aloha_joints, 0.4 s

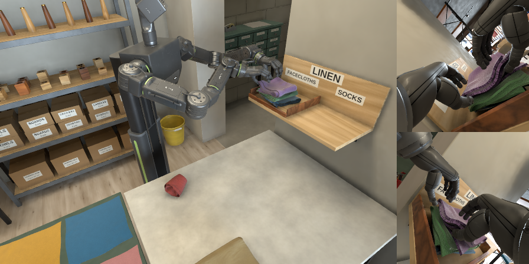R joints 70 0 -78 95 2 -77 75, 561 175 404, 55 22 -81, 78 21 59, 31, tips 13 18 105, 18 61 105, 3 61 105, -11 61 102, -23 63 92. L joints 31 54 -19 109 64 -40 0, 595 246 405, 53 -29 -80, -70 39 -60, 29, tips 13 -18 105, 18 -60 106, 3 -60 105, -11 -61 102, -23 -62 92. Torso joints 831. Base. Camera 759 -935 907, -38 72 -58, 90 42 -8
[0.533, 0.950, -0.333, 1.909, 1.117, -0.695, 0.005, 0.36, 0.013, -0.018, 0.105, 0.018, -0.060, 0.106, 0.003, -0.060, 0.105, -0.011, -0.061, 0.102, -0.023, -0.062, 0.092, 1.226, 0.005, -1.353, 1.653, 0.028, -1.342, 1.313, 0.38, 0.013, 0.018, 0.105, 0.018, 0.061, 0.105, 0.003, 0.061, 0.105, -0.011, 0.061, 0.102, -0.023, 0.063, 0.092, 0.831, 0.000, 0.000, 0.000]

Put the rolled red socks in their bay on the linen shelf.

[0.529, 0.993, -0.301, 1.951, 1.145, -0.718, 0.033, 0.36, 0.013, -0.018, 0.105, 0.018, -0.060, 0.106, 0.003, -0.060, 0.105, -0.011, -0.062, 0.102, -0.023, -0.062, 0.092, 1.245, -0.017, -1.332, 1.681, 0.048, -1.396, 1.295, 0.38, 0.013, 0.018, 0.105, 0.018, 0.061, 0.105, 0.003, 0.061, 0.105, -0.011, 0.061, 0.102, -0.023, 0.063, 0.092, 0.831, 0.000, 0.000, 0.000]
